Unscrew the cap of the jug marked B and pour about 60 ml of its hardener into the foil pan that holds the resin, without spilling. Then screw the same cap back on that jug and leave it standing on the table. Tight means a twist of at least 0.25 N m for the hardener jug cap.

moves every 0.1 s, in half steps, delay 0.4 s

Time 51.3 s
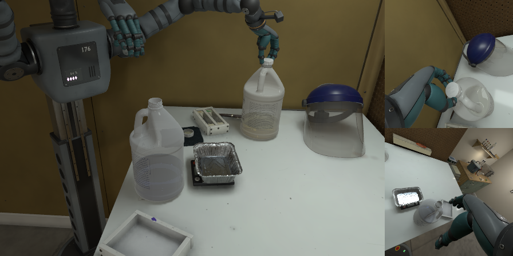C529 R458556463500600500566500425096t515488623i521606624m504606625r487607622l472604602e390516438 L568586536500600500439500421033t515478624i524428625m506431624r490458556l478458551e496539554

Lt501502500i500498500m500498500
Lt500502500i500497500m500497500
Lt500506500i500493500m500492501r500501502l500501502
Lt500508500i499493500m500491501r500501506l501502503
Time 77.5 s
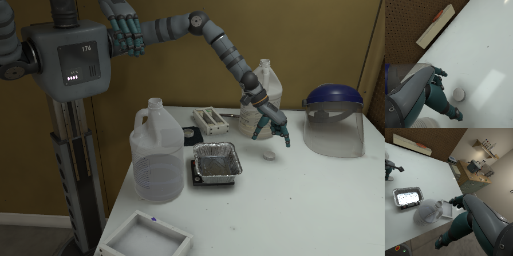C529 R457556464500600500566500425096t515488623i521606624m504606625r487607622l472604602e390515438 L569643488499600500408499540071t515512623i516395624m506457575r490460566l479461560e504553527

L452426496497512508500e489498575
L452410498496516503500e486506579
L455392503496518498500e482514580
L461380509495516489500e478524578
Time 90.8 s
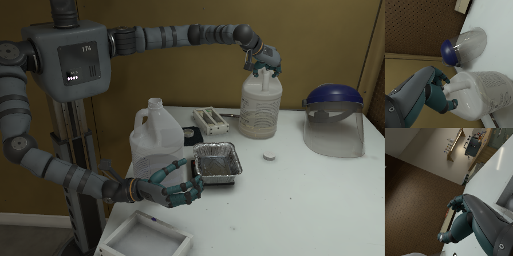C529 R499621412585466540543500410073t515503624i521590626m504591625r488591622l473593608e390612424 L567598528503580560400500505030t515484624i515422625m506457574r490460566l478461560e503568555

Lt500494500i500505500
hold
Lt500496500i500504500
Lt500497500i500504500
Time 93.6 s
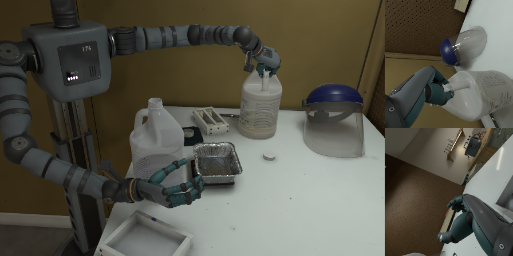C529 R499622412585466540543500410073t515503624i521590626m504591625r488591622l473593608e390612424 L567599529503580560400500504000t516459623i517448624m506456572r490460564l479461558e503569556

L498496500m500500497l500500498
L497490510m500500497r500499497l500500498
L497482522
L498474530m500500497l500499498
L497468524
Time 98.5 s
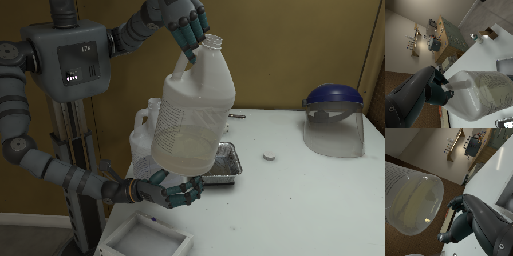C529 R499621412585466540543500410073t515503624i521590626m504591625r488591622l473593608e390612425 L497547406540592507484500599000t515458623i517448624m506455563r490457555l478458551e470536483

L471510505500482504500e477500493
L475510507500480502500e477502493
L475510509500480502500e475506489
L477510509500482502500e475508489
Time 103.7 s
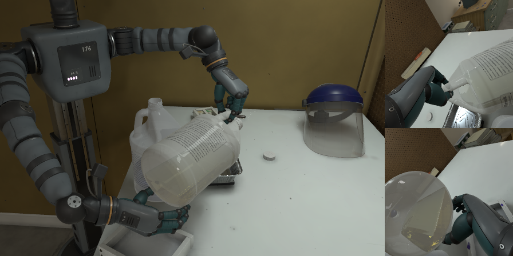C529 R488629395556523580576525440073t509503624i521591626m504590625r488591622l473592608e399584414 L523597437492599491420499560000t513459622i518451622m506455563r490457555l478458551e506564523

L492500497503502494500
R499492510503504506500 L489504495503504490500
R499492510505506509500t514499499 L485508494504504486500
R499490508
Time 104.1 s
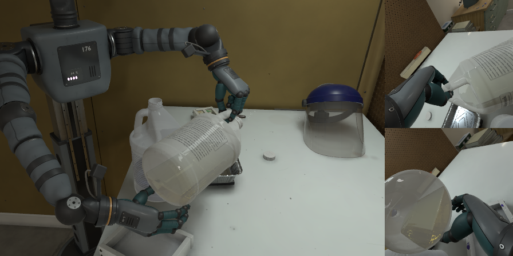C529 R488629395555523580577524440073t515503625i521591626m504590625r488591622l473592608e399585414 L523597437490599490420498559000t513459622i518451622m506455563r490457555l478458551e506564524

hold
hold
hold
Rt515501500 L489504495
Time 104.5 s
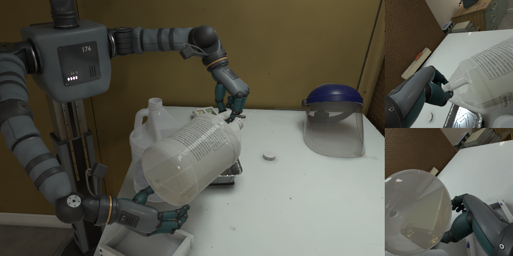C529 R488629396556523580575526440073t515502625i521591626m504590625r488591622l473592608e398583413 L523597437493599491420500560000t513459622i518451622m506455563r490457555l478458551e506564523

hold
Rt516501500
hold
hold
R501492508 L484506500502500496500
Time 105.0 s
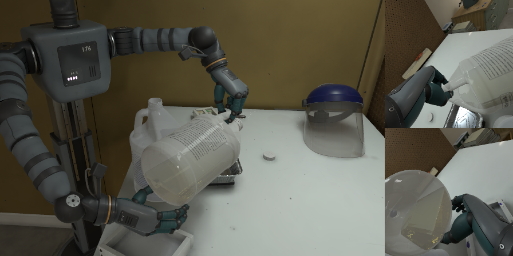C529 R487628395556523580575526440073t514502624i521591626m504590625r488591622l473592608e398583413 L523598437494599491420500560000t514459622i517451622m506455563r490457555l478458551e506564523

R499492506t516501500 L479510504502496498500
R498492504 L477512503502494500500
R496494502 L477512503500496500500
R496494502 L477512503500496498500
R497494506t516500500 L481510504502496498500
R498494504 L484508502502496498500
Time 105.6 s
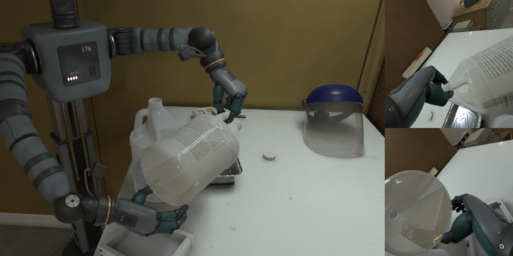C529 R487628395556523580576526440073t514503624i521591626m504590625r488591622l473592608e398583413 L522599438492599491418499558000t514459622i517451622m506455563r490457555l478458551e506565524

R498494504 L484506500
hold
Rt514499499
hold
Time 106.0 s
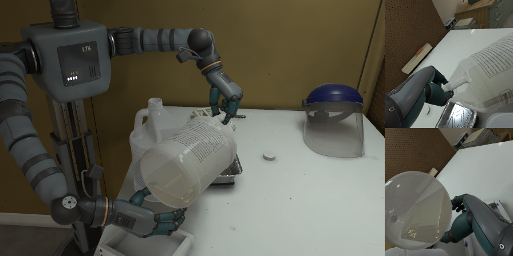C529 R486628394556523580575526440072t516504625i521591626m504590625r488591622l473592608e398583413 L520600439490599490416497554000t514459622i517451622m506455563r490457555l478458551e506566525

hold
Rt513499499 L492504499500502496500
L492508501498502498500
Rt512499500 L494510501498502498500t514461475i505522490
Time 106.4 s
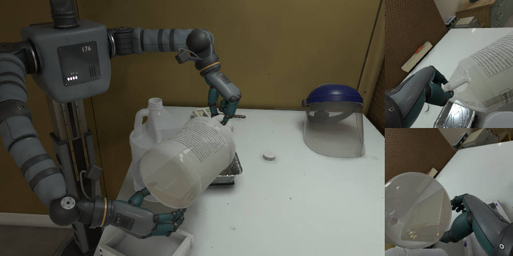C529 R486628393556523580575526440072t516504625i521591626m504590625r488591622l473592608e398584413 L519601440489599489415496553000t515459623i517451622m506455563r490457555l478458551e506566526

L494510499498502498500
Rt511499500
Rt511499500
hold
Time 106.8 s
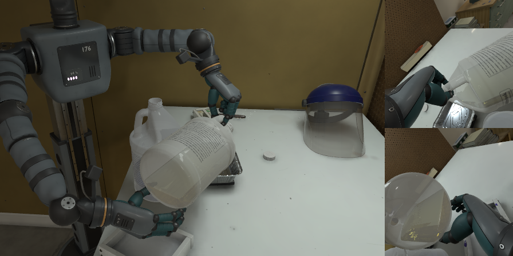C529 R486628393556523580575526440072t517503624i521591626m504590625r488591622l473592608e398584413 L519602440488599488415496553000t515459623i517451622m506455563r490457555l478458551e506567527

hold
Rt511499500 L492504497
L492506499498502496500
Rt510499500 L492508499
L492508499498502498500
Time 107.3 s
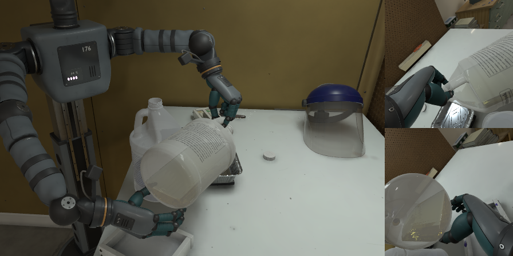C529 R486628393556523580575526440073t516503624i521591626m504590625r488591622l473592608e398583413 L519603440487598487415496553000t515459623i517451622m506455563r490457555l478458551e506568528

L492508499498502498500
L492506499
L492504497500502496500
hold
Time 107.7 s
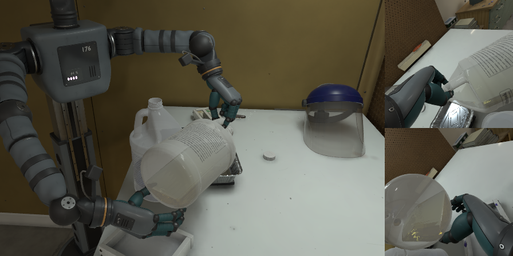C529 R486628393556523580575526440073t516503624i521591626m504590625r488591622l473592608e398583413 L519605441486598485415496553000t515459623i517451622m506455563r490457555l478458551e506569529

hold
Rt511500501
hold
hold
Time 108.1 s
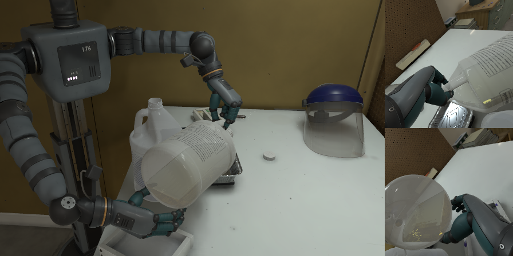C529 R486628393556523580575526440073t515502624i521591626m504590625r488591622l473592608e398583413 L520606441484597483415496553000t515459623i517451622m506455563r490457555l478458551e507570530

Rt511500500
hold
hold
hold
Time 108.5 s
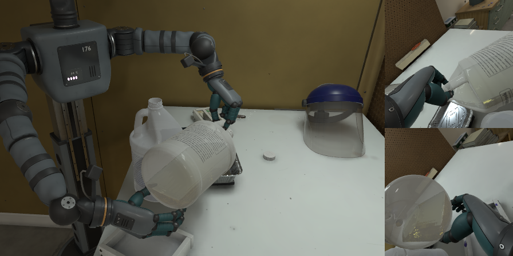C529 R486628393556523580575526440073t515503625i521591626m504590625r488591622l473592608e398583413 L520606441484597483415496553000t515459623i517451622m506455563r490457555l478458551e507570531

Rt511499499
hold
hold
hold
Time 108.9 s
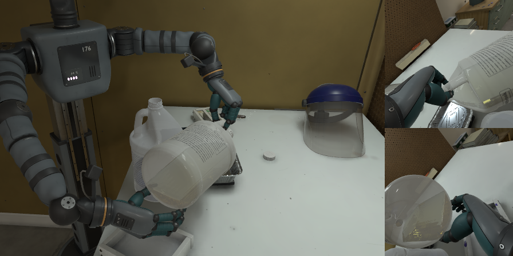C529 R486628393556523580575526440072t515503625i521591626m504590625r488591622l473592608e398583413 L520606441484597483415496553000t515459623i517451622m506455563r490457555l478458551e507570531

hold
hold
hold
Rt512500500
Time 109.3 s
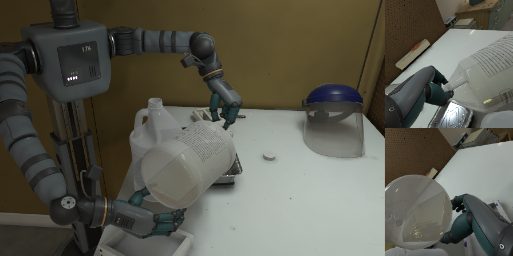C529 R486628393556523580575526440073t515503624i521591626m504590625r488591622l473592608e398583413 L520606441484597483415496553000t515459623i517451622m506455563r490457555l478458551e507570530

hold
hold
hold
Rt512500501
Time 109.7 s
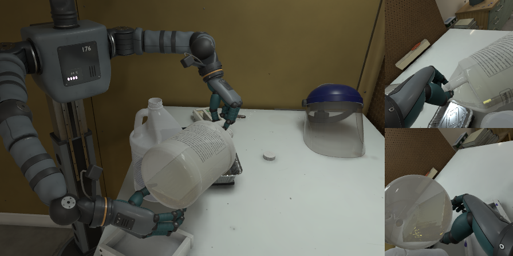C529 R486628393556523580575526440073t515503624i521591626m504590625r488591622l473592608e398583413 L520606441484597483415496553000t515459623i517451622m506455563r490457555l478458551e507570530

hold
hold
hold
hold
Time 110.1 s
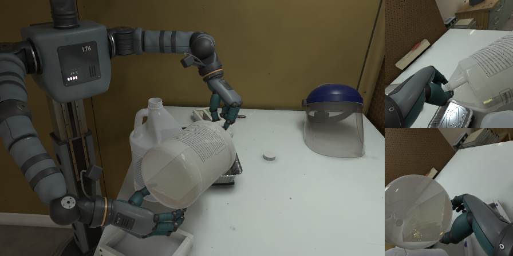C529 R486628393556523580575526440073t515503624i521591626m504590625r488591622l473592608e398583413 L520606441484597483415496553000t515459623i517451622m506455563r490457555l478458551e507570530

hold
hold
Rt512500499
hold
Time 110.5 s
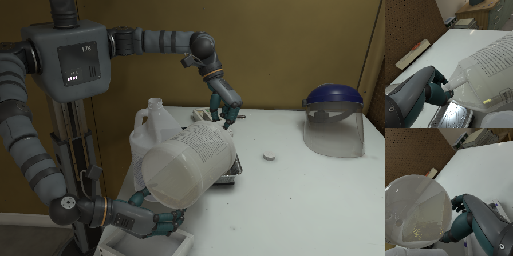C529 R486628393556523580575526440072t515503625i521591626m504590625r488591622l473592608e398583413 L520606441484597483415496553000t515459623i517451622m506455563r490457555l478458551e507570531

Rt512499499
hold
hold
hold
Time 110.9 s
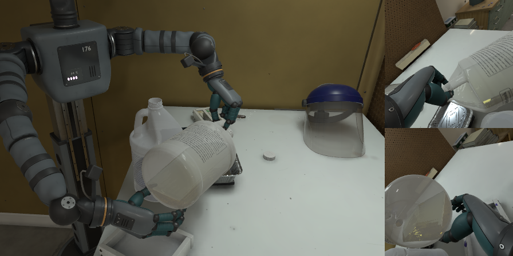C529 R486628393556523580575526440072t515504625i521591626m504590625r488591622l473592608e398583413 L520606441484597483415496553000t515459623i517451622m506455563r490457555l478458551e507570531

hold
hold
hold
hold
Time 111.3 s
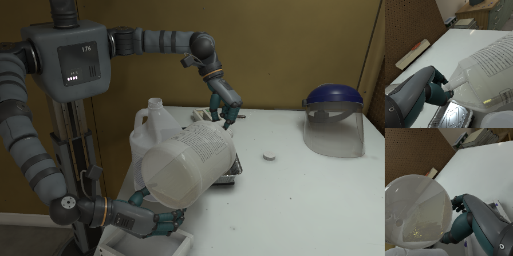C529 R486628393556523580575526440073t515503624i521591626m504590625r488591622l473592608e398583413 L520606441484597483415496553000t515459623i517451622m506455563r490457555l478458551e507570530

Rt512500501
hold
hold
L492500497500502496500t513461475
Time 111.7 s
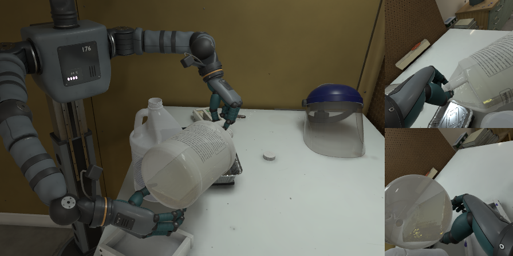C529 R486628393556523580575526440073t515503624i521591626m504590625r488591622l473592608e398583413 L520606441484597483415496553000t515459623i517451622m506455563r490457555l478458551e507570530

L492504497498502496500
L492506499
L492504499498502496500
Rt512499499
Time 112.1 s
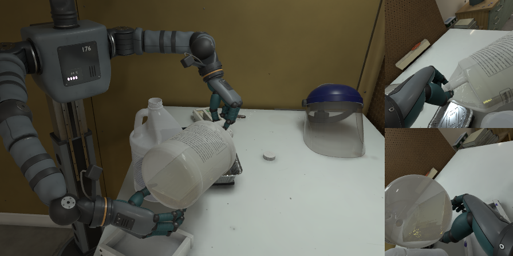C529 R486628393556523580575526440073t515503625i521591626m504590625r488591622l473592608e398583413 L520606441484597483415496553000t515459623i517451622m506455563r490457555l478458551e507570531

L490500497
Rt511499499
hold
hold
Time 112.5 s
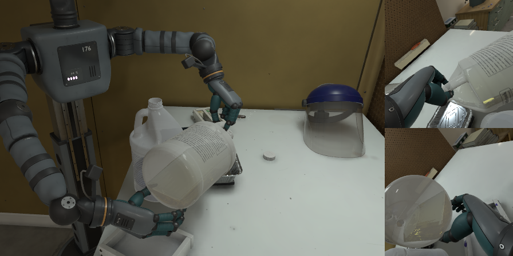C529 R486628393556523580575526440072t515503625i521591626m504590625r488591622l473592608e398583413 L520607441484597481415496553000t515459622i517451622m506455563r490457555l478458551e507571532

hold
hold
hold
hold
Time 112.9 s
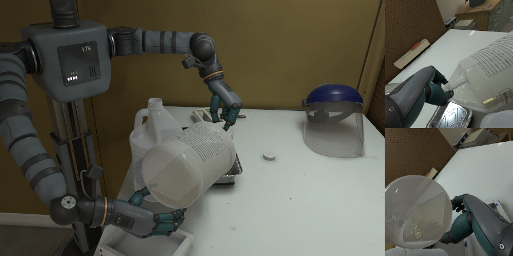C529 R486628393556523580575527440073t515503624i521591626m504590625r488591622l473592608e398583413 L520608441483597481415496553000t515459622i517451622m506455563r490457555l478458551e507571532

hold
hold
hold
Rt512499501
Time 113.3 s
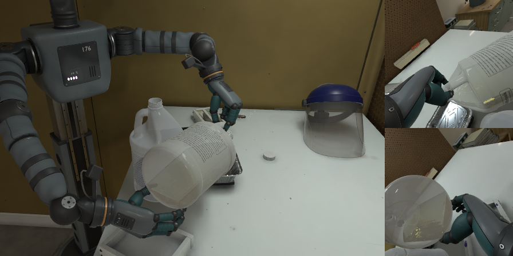C529 R486628394556523580575527440073t515503624i521591626m504590625r488591622l473592608e398583413 L520608441483597481415496553000t515459622i517451622m506455563r490457555l478458551e507571532

hold
hold
hold
hold
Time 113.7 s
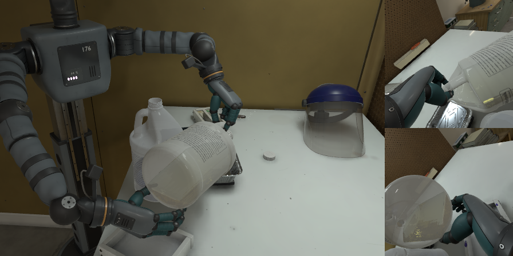C529 R486628394556523580575527440073t515503624i521591626m504590625r488591622l473592608e398583413 L520608441483597481415496553000t515459622i517451622m506455563r490457555l478458551e507571532

Rt511500500
hold
Rt511500499
hold
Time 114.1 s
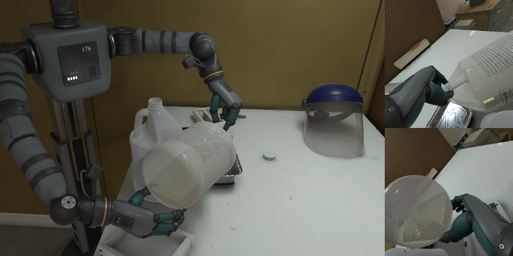C529 R486628393556523580575526440073t515503625i521591626m504590625r488591622l473592608e398583413 L520608441484597481415496553000t515459622i517451622m506455563r490457555l478458551e507571532

hold
Rt511499500
hold
hold
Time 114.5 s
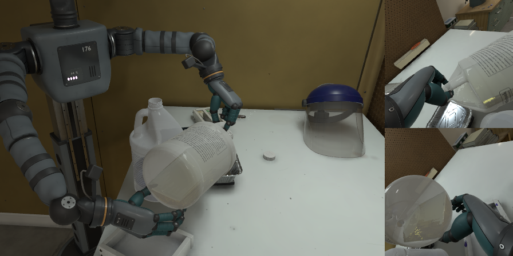C529 R486628393556523580575526440072t515503625i521591626m504590625r488591622l473592608e398583413 L520608441484597481415496553000t515459622i517451622m506455563r490457555l478458551e507571532

hold
hold
hold
hold
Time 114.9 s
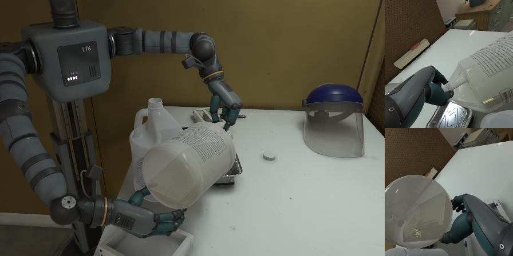C529 R486628394556523580575527440073t515503624i521591626m504590625r488591622l473592608e398583413 L520608441484597481415496553000t515459622i517451622m506455563r490457555l478458551e507571532

hold
Rt510500500
hold
hold
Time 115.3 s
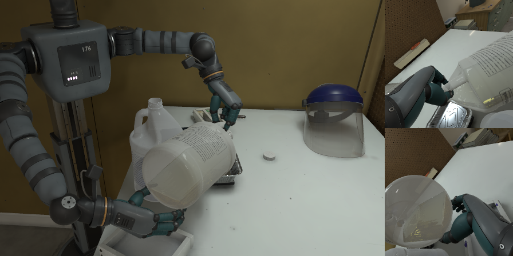C529 R486628394556523580575526440073t515503624i521591626m504590625r488591622l473592608e398583413 L520608441483597481415496553000t515459622i517451622m506455563r490457555l478458551e507571532

hold
hold
hold
hold
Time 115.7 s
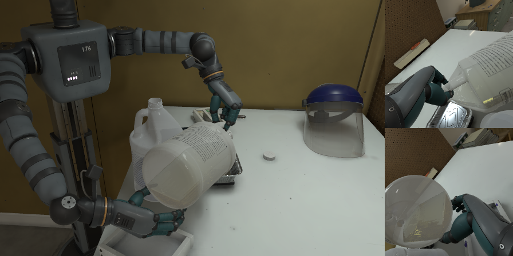C529 R486628394556523580575527440073t515503624i521591626m504590625r488591622l473592608e398583413 L520608441483597481415496553000t515459622i517451622m506455563r490457555l478458551e507571532

hold
hold
hold
hold
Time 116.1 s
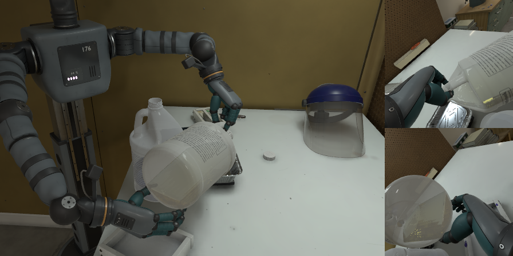C529 R486628394556523580575527440073t515503624i521591626m504590625r488591622l473592608e398583413 L520608441483597481415496553000t515459622i517451622m506455563r490457555l478458551e507571532

L493500495
L492502497500502496500
L492502497
hold
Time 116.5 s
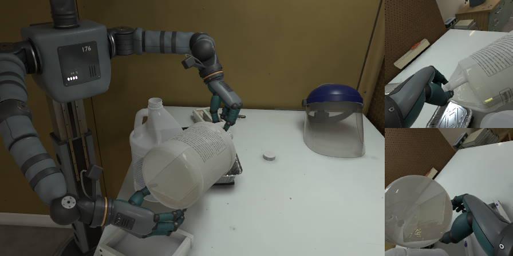C529 R486628394556523580575527440073t515503624i521591626m504590625r488591622l473592608e398583413 L520608441484597481415496553000t515459622i517451622m506455563r490457555l478458551e507571532

hold
hold
hold
hold
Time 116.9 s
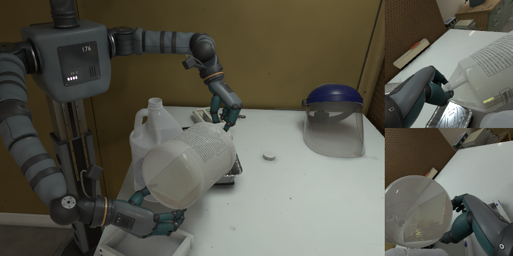C529 R486628394556523580575527440073t515503624i521591626m504590625r488591622l473592608e398583413 L520608441483597480415496553000t515459622i517451622m506455563r490457555l478458551e507571533

hold
hold
hold
hold
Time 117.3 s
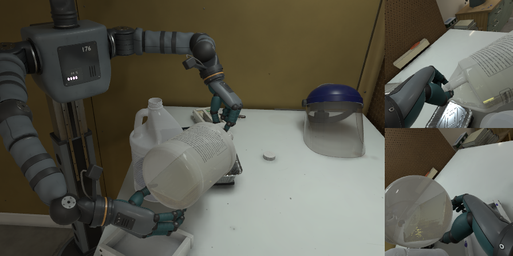C529 R486628394556523580575527440073t515503624i521591626m504590625r488591622l473592608e398583413 L520608441483597480415496553000t515459622i517451622m506455563r490457555l478458551e507571533

hold
hold
L490502497500502496500
L492504497
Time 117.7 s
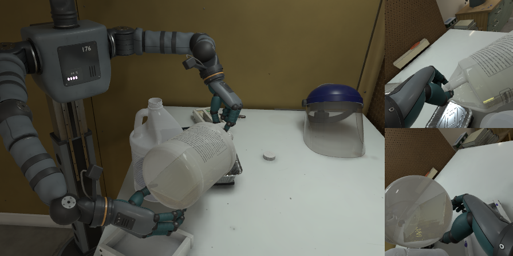C529 R486628394556523580575527440073t515503624i521591626m504590625r488591622l473592608e398583413 L520608441483597480415496553000t515459622i517451622m506455563r490457555l478458551e507571533

hold
hold
Rt511499501
hold
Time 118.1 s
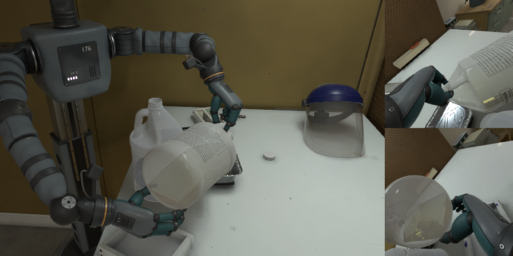C529 R486628393556523580575527440073t515503624i521591626m504590625r488591622l473592608e398583413 L520609441483596480415496553000t515459622i517451622m506455563r490457555l478458551e507571533

hold
hold
Rt511500500
hold
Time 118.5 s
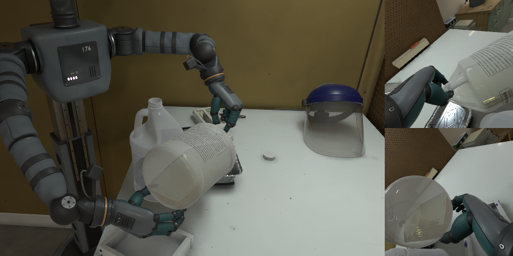C529 R486628393556523580575527440073t514503625i521591626m504590625r488591622l473592608e398583413 L520609441482596479415496553000t515459622i517451622m506455563r490457555l478458551e507571533

hold
hold
Rt511500499
hold
